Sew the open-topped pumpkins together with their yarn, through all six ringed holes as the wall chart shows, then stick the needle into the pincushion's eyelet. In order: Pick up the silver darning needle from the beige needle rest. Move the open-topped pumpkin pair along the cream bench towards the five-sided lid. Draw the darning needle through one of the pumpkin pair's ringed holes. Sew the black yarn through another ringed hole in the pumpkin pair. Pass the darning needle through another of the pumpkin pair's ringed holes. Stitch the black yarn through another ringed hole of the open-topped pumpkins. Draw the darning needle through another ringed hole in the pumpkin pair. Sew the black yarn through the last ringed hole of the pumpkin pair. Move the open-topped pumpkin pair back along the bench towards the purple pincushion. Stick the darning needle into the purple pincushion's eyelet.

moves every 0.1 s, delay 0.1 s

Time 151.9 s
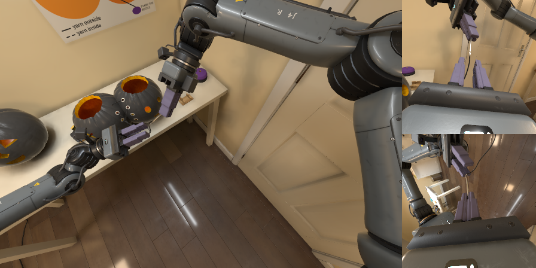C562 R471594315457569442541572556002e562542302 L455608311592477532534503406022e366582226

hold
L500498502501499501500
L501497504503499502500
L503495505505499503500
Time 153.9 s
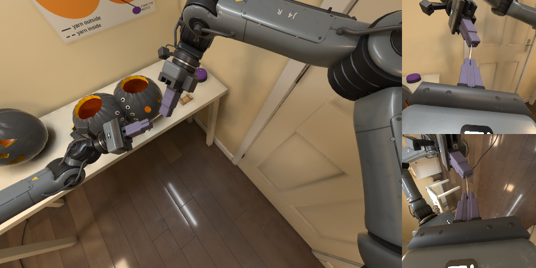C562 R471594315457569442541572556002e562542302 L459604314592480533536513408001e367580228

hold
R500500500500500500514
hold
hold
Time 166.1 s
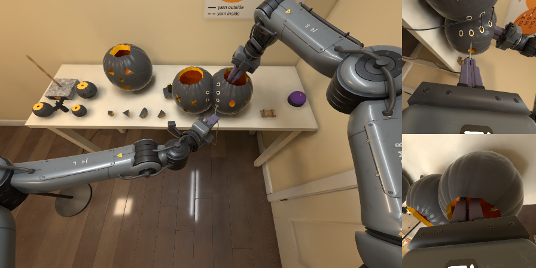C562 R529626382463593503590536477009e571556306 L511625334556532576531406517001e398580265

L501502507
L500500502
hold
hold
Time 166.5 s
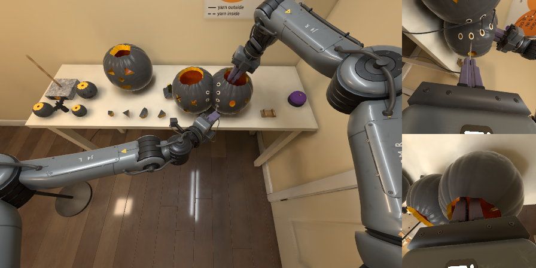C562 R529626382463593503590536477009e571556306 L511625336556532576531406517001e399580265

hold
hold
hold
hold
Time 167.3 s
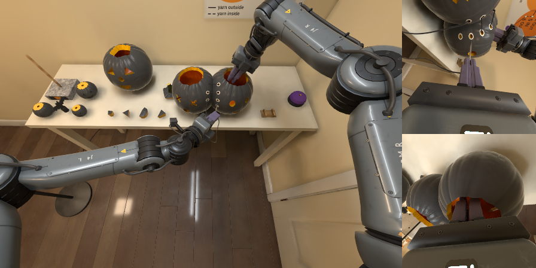C562 R529626382463593503590536477009e571556306 L511625336556532576531406517001e399580265

hold
hold
hold
hold
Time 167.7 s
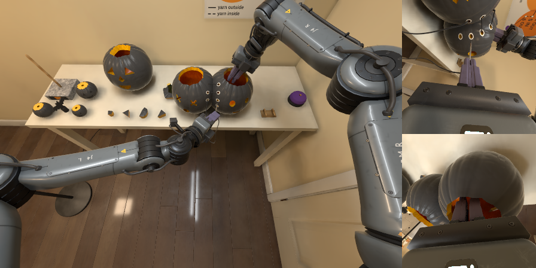C562 R529626382463593503590536477009e571556306 L511625336556532576531406517001e399580265

hold
R500500499 L501501502
R499500499 L501502504
R499500498 L501502506
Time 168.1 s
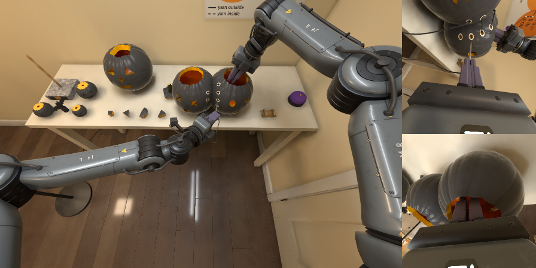C562 R529626382463593503590536476009e571556306 L511626337556532576531406517001e399580265

R498501497 L501502508501500500500e505498503
R498501497 L501503508
R499501497500500499500 L502503508
R499502497 L501503507
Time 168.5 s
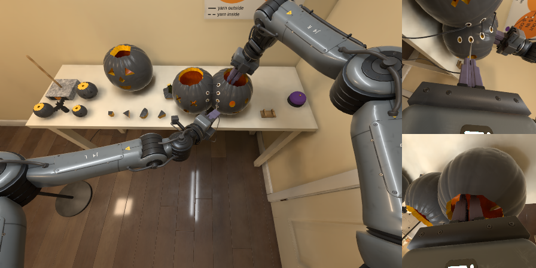C562 R528627381464593502590536476009e573556306 L512627340556531577531406516001e402581267

R498501498 L501502507
R498501497 L501503508
R498500497 L501503508
R499501497 L501502510
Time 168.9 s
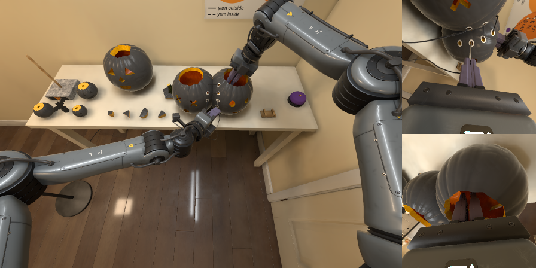C562 R527628380464593502590536476009e574556306 L512628344556531577531406516001e403582267

R499501497 L502503511
R499501497499500500500 L502503513
R498501497 L503503514
R497501497 L502503515
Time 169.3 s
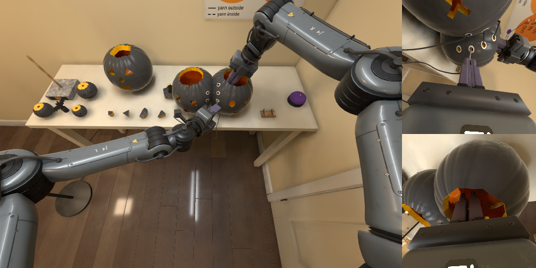C562 R526628378464593502590535476009e575556305 L513630350556531577531406516001e406583269

R498501496 L503504514
R499501497 L502503513
R499501498 L502503510
L500502506
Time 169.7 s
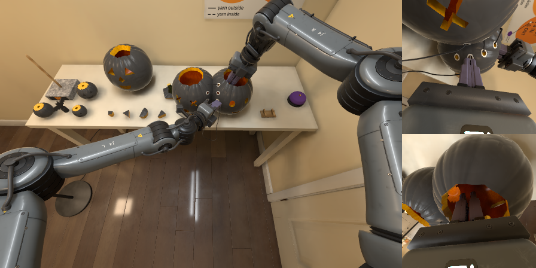C562 R526629377464593502590535476009e577556305 L514631355556531577531406516001e410584270

L500501503
hold
hold
hold
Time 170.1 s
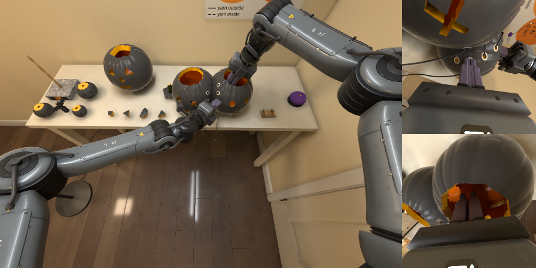C562 R526629377464593502590535476009e577556305 L514631356556531577531406516001e410584270

hold
hold
R499502500
R497505500499499499500
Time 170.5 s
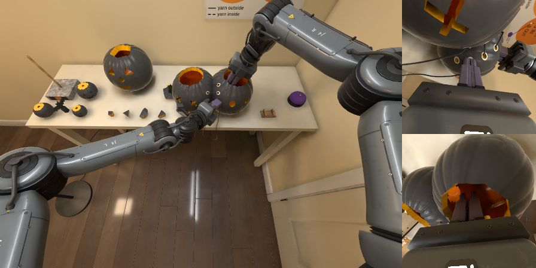C562 R525629377464593502590535476009e577556305 L514631356556531577531406516001e410584270

R495509499497499499500
R492511499497499500500
R491511498497499502500
R492509497497500505500
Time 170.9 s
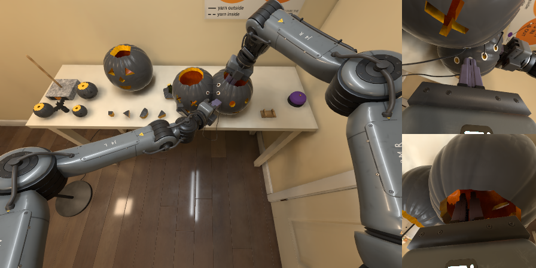C562 R522633376464593497591535476009e571559307 L514631356556531577531406516001e410584270

R491506496498500507500
R490504495498500508500
R490503495497500509500
R491502495497500509500
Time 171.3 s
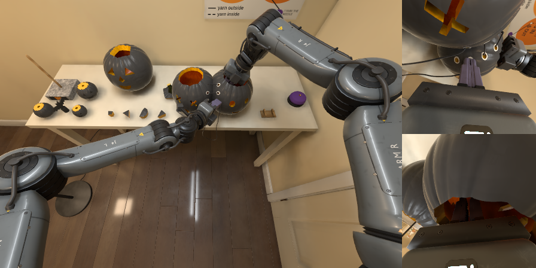C562 R518635374453588493586544475009e574563307 L514631356556531577531406516001e410584270

R493502496498501507500
R495501497499500504500 L501499500
R497501498499500502500
R498502499
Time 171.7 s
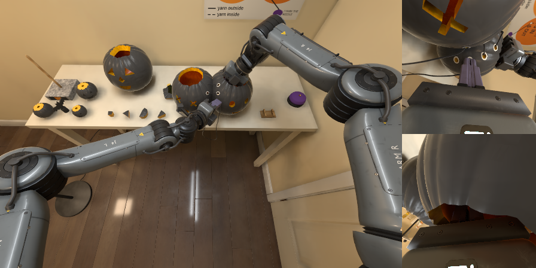C562 R516635373446584491582550473009e576565306 L515631356556531577531406516001e410584270

hold
R498502500501500500500
hold
R498502499501500500490
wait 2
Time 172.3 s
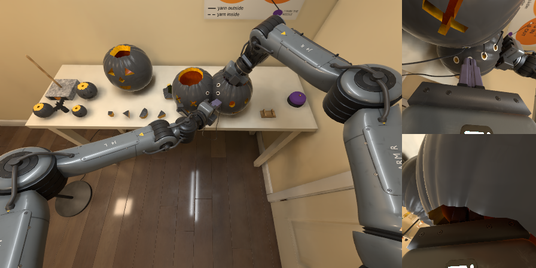C562 R516635373446584491582550473009e576565306 L515631356556531577531406516001e410584270

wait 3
R499502500 L499500499500500500511
hold
R500501500
hold
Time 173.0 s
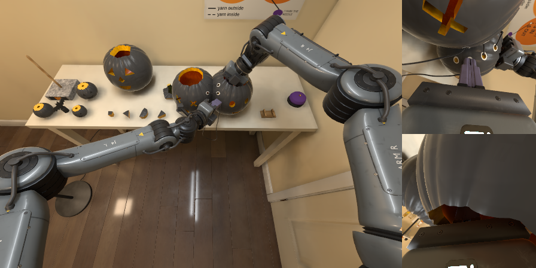C562 R516635373446584491582550473001e576565306 L514631356556531577531406516001e410584270

hold
L500501500
hold
hold
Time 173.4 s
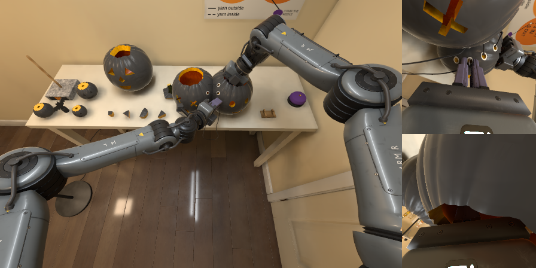C562 R516635373446584491582550473001e576565306 L514631356556531577531406516012e410584270

hold
hold
hold
hold
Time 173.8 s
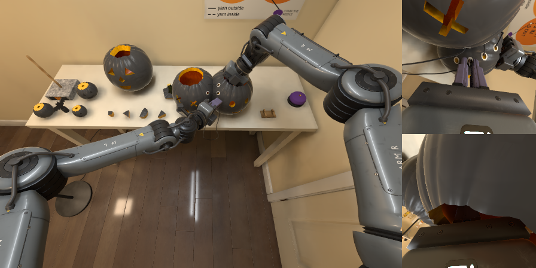C562 R516635373446584491582550473001e576565306 L514631356556531577531406516012e410584270

R500500501
R500500502501501500500
R501500503
R501500503501501500500
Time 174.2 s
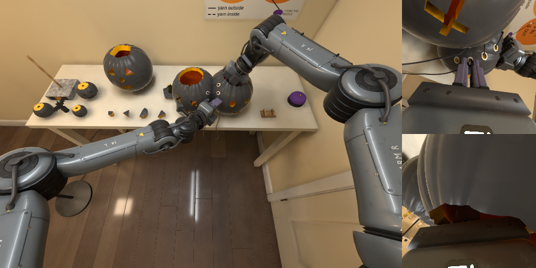C562 R516635374446584492582550473001e577565307 L514631356556531577531406516012e410584270

R500500503
R501500502500501499500
hold
hold
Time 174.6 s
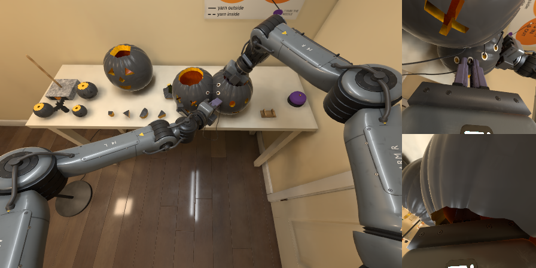C562 R517635375447585494582549472001e576565307 L514631356556531577531406516012e410584270

hold
hold
hold
hold
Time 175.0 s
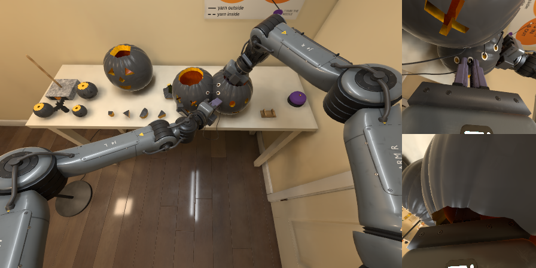C562 R516635375447585494582549472001e576565307 L514631356556531577531406516012e410584270

hold
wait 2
R500500501501500500500
R501501503501501500500
R502501504
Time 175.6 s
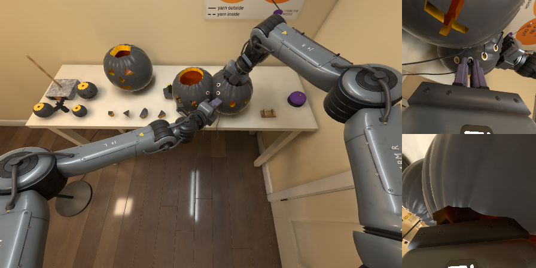C562 R517636375447585495582550472001e577565307 L514631356556531577531406516012e410584270

R502500505501502499500
R502500505501503498500
R504501504500504497500
R505501504499506496500 L500499499
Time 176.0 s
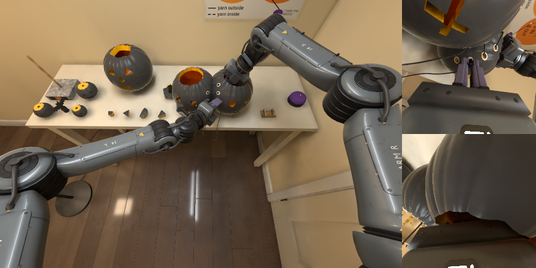C562 R518636377449586497582548469001e576565307 L514631356556531577531406516012e410584270

R505501503499506495500 L499498496e498495500
R504501502500505496500 L499497493
R502501502500503497500 L498498491
R502501501 L498497490
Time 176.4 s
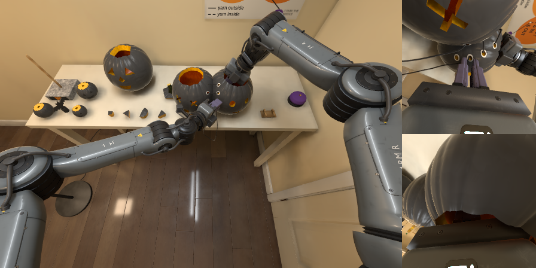C562 R520636378455589500582542462002e575564307 L514630353556531577531406516012e408583270

R501500500500501500500 L499498494
R501500500 L500499497
hold
hold
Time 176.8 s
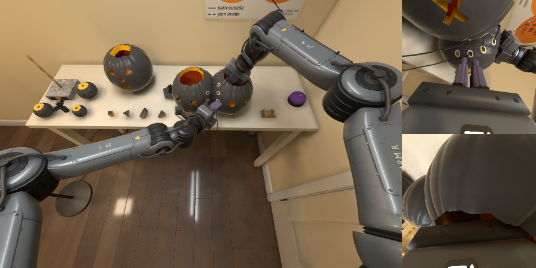C562 R520636379455589501582542462002e575564307 L514630351556531577531406516012e407582269

hold
hold
hold
hold
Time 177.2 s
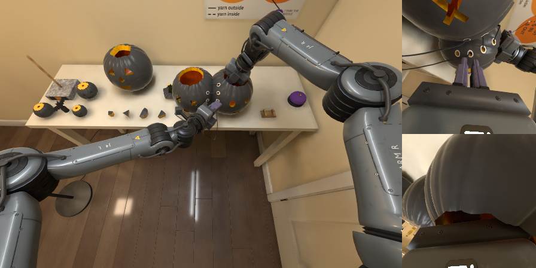C562 R520636379455589501582542462002e575564307 L514630351556531577531406516012e407582269

hold
hold
R501500501501500499500 L501495500502498501506
R502499502502500498500 L501490499505496501500
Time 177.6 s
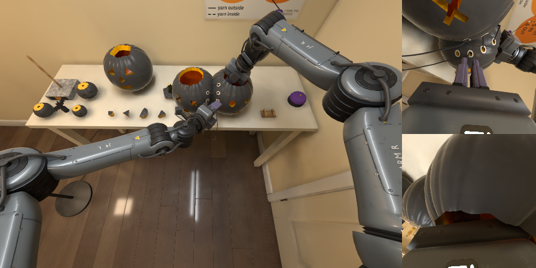C562 R520636379455590501583542462002e575564307 L514629351555531578531406515012e407582270

R505495504506497495500 L502483498508494501500
R508492505511494492500 L502477498512492501500
R511489504515492488500e518481494 L503472498514491501500e511494506
R514487503517489486500 L502471498514490501500e515491508
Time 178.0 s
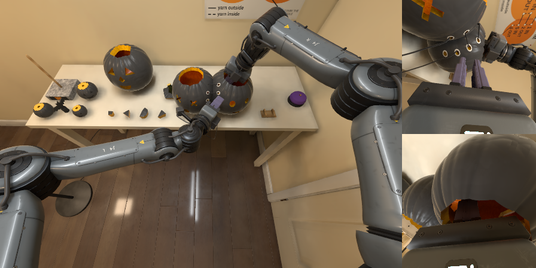C562 R523633380466593512590536475002e580558305 L514619350545518587532405503018e410581271

R514485503518488486500 L502471497514490502500e519489510
R514484503519488486500 L501473497514490502500
R511483503519486488500 L502479497511492501500
R508483503517484492500 L501485498508494500500
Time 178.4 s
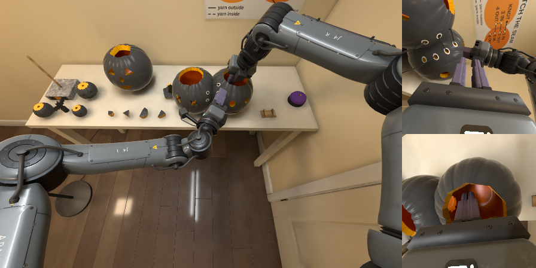C562 R529626382481592534598520502002e589551301 L515608349532501595535407489018e419575275

R503483502516482497500 L500492499
R499483500514479500500 L500497500502499500500
R496483499512478501500
R494483500511478501500 L501500501
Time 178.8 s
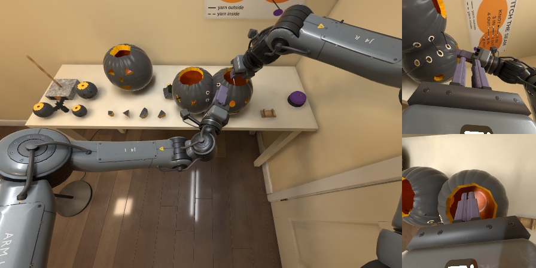C562 R529618382470584546593513535002e600549296 L515606349529497596535407486018e422573276

R491484501508479498500 L501500503
R489485501506480494500 L502500506
R486486501504481492500 L503499512
R486486501503482491500 L505500517
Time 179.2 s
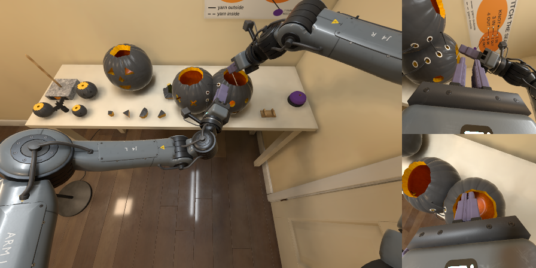C562 R525612382462581545579504561002e601547295 L516605351529497596535407486018e422574276

R486486499503481490500 L507500520
R485486495502479489500e476480502 L507499522
R485487491500478488500 L506499522
R485487488498479488500 L506500521
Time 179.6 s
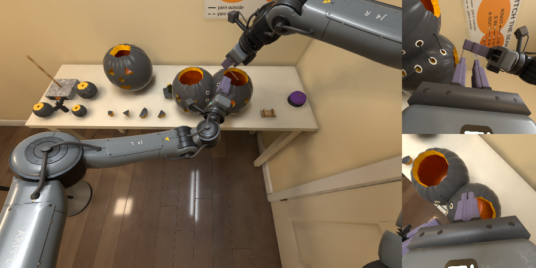C562 R518605380464587534552489584002e589538297 L519605361529497596535407486018e426579276

R488490489498483490500 L505500516
R492493492498487493500 L503500511
R495496495499493496500 L502500505
hold
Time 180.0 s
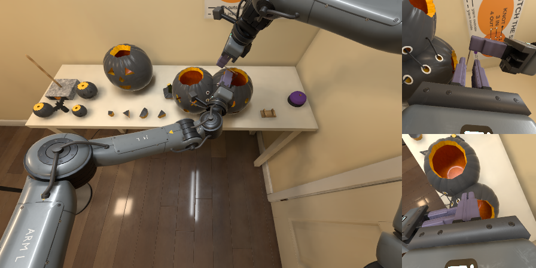C562 R514602377468591525533486593002e580533297 L521605367529497596535407486018e428581277

hold
hold
hold
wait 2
L501500503
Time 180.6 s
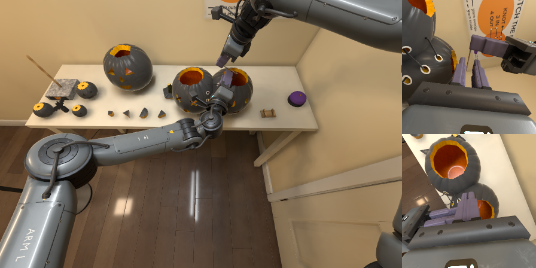C562 R514602376468591525533486593002e580533297 L521605367529497596535407486018e428581277

L501500505
L503500508
L503500512499499500500
L503500512
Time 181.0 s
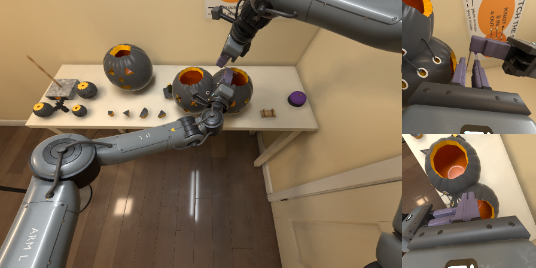C562 R514602376468591525533486593002e580533297 L522605371529497596535407487018e431582277

L503499511
L503500509
L502500507
L501500504
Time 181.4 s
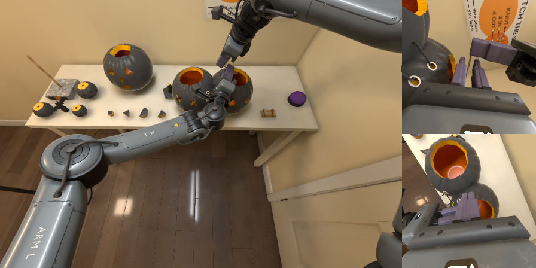C562 R514602376468591525533486593002e580533297 L523605375529498596535407487018e433583277

L501500502
hold
hold
L500499500500500500482
hold
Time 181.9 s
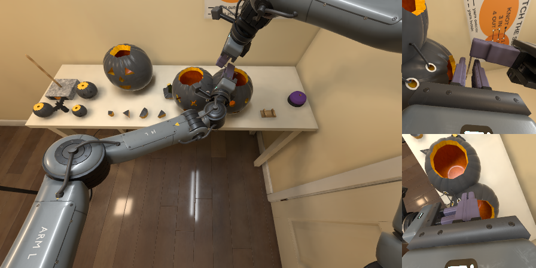C562 R514602376468591525533486593002e580533297 L523605375529498596535407487018e434583277

L500500500
hold
hold
hold
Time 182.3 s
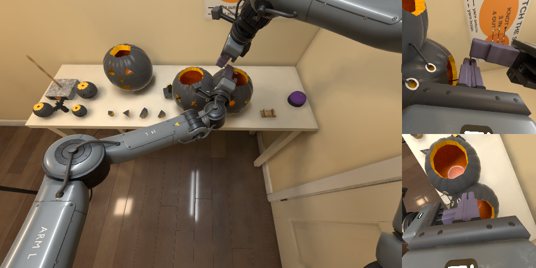C562 R514602376468591525533486593002e580533297 L523605375529498596535407487002e434583277

hold
hold
hold
hold
R500500500500500500518
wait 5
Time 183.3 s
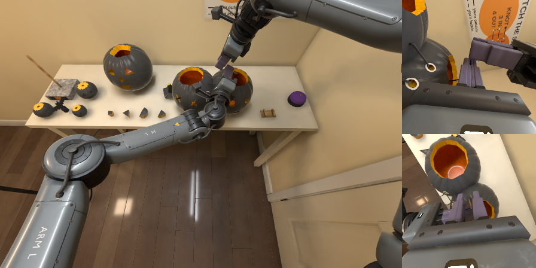C562 R514602376468591525533486593020e580533297 L523605375529498596535407487002e434583277

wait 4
R500499500
R501498499
R502494498
R504490497499501501500
R507488496497508503500
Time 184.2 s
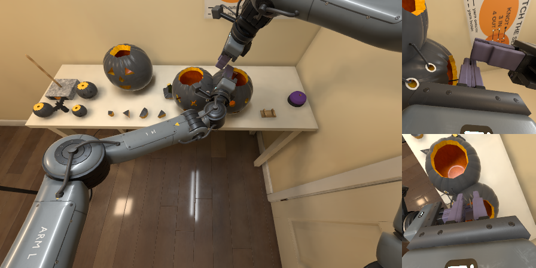C562 R514600376468591525533486593020e581532296 L523605375529498596535407487002e434583277

R510488495493517506500
R512491494489527509500 L500500500500500499500
R515495494486537512500 L500500500500500497500
R516497494484542514500 L500500500499500496500
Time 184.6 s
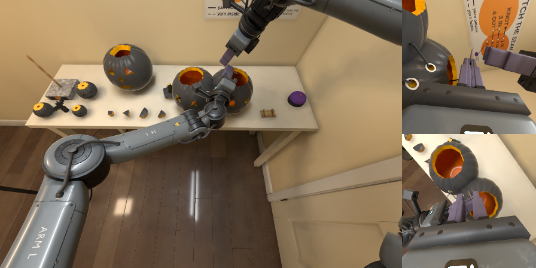C562 R519595373466591524563503578020e589534295 L523605375529497596534407487002e434583277

R516497494483543515500 L500500500498500495500
R515498495483544515500 L500500500498500493500e500502500
R514499496483544514500e519510496 L500501500498500493500
R512502496481544514500e516510497 L500500500498500493500
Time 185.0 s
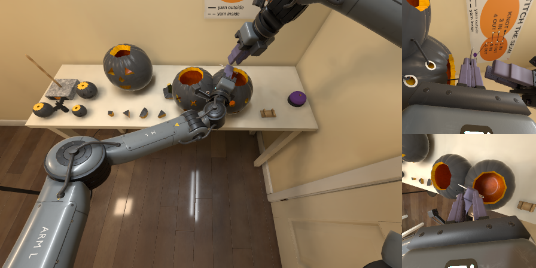C562 R526594371462589526592534518020e598540293 L523605375528497596525404490002e434584277

R510504497480543515500e513513499 L500500500498501493500
R508508498480543515500e511515500 L500499500498501494500
R507508499480543515500e510515500 L500499500498500494500
R507508499480542515500e509513500 L500500500498500494500
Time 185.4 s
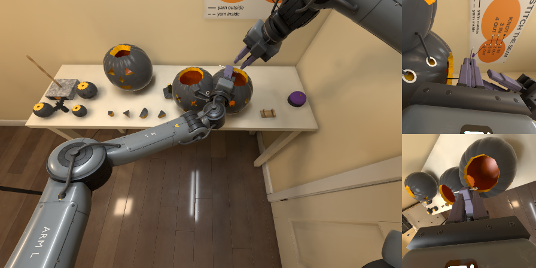C562 R530597370459587526570548448020e604546293 L523605375529498596516401493002e433587276

R507508499479542514500 L500500500499500495500
R506508499479542515500 L500500500499500497500
R507509499480542515500
R506509499483537512500
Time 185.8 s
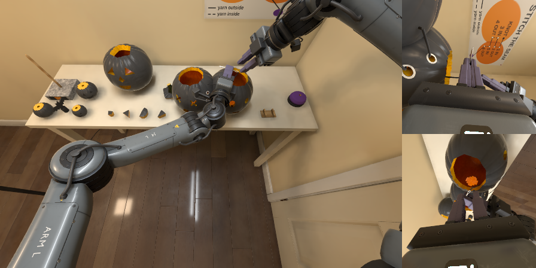C562 R533600370456586526510534406020e608553293 L523605375529498596509401495002e433588276

R503508500486529509500
R500508501491518507500
R498508503496508503500
R496508503499503501500
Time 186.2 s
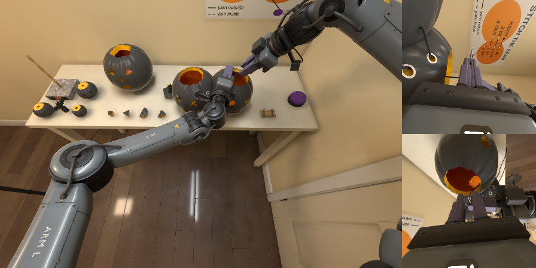C562 R534604370455585528471515406020e609557293 L523605375529498596509401495002e433588276

R495508503
R497507502
R498504501
R499502501500500500480
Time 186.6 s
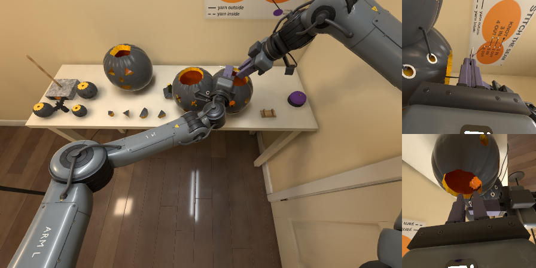C562 R533607371455585528469515406020e609558294 L523605375529498596509401495002e433588276

R499501500
hold
R500500500
hold
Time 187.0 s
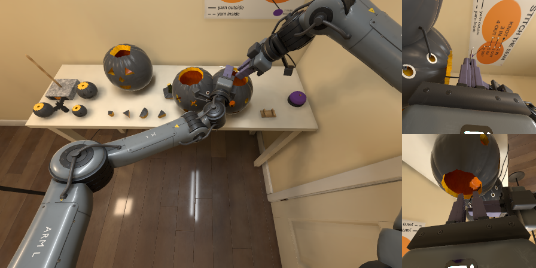C562 R532608371455585528469515406005e608558294 L523605375529498596509401495002e433588276

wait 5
L500500500500500500511
hold
hold
hold
hold
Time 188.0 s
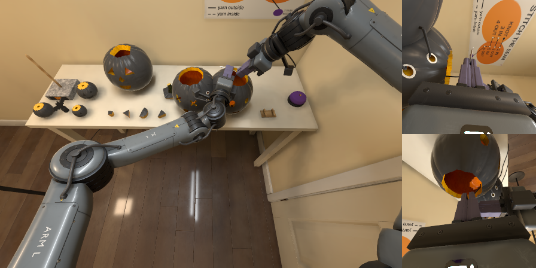C562 R533608371455585528469515406003e608558294 L523605375529498596509401495013e433588276

hold
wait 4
L499500499
L499500496
L497500491
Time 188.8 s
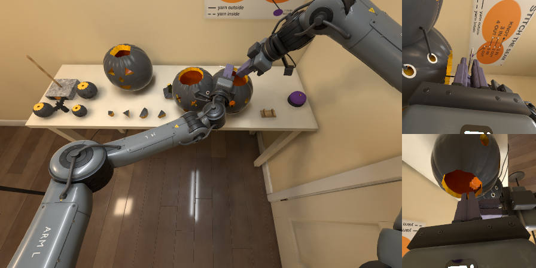C562 R532608371455585528469515406003e608558294 L523605374529498596509401495013e432588276

L495501484
L494501481
L495500483
L496500488
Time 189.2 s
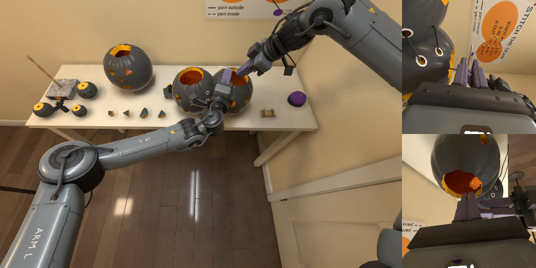C562 R532608371455585528469515406003e609558294 L521605367529498596510401495013e427587275

hold
hold
hold
hold
L499505496501501501500
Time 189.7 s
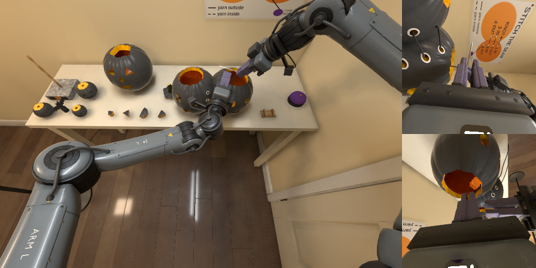C562 R533608371455585528469515406003e608558294 L520605366529498596509401495013e426587275

R500500500500499499500 L498512490502503504500
R502500502502496497500 L495520483503505507500
R504500505504492494500 L493527479505507509500
R507499508507487489500 L492532475506509511500
